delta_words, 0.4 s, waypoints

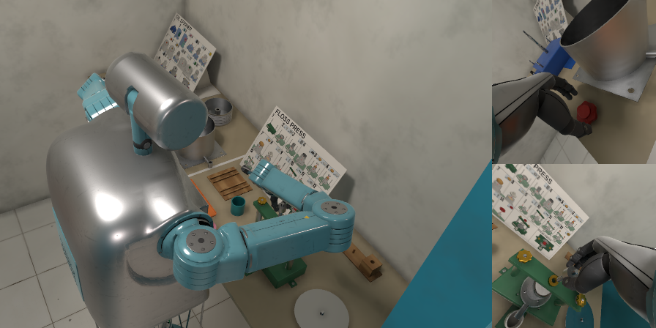R 209 998 896, 0 100 1, 84 -1 54, 21, tips 15 28 124, 24 62 125, 6 65 125. L -234 1213 1327, 0 100 1, 14 1 -99, 68, tips 15 -5 124, 24 -88 126, 6 -88 125. Base. Camera 1264, 7 68 73, 100 -10 0

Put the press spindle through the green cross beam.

R right 0 close 15t502520494i498491497m500490496 L left 3 down 2 away 3 ccw 2t500500500i500500500m500500500 B500500500
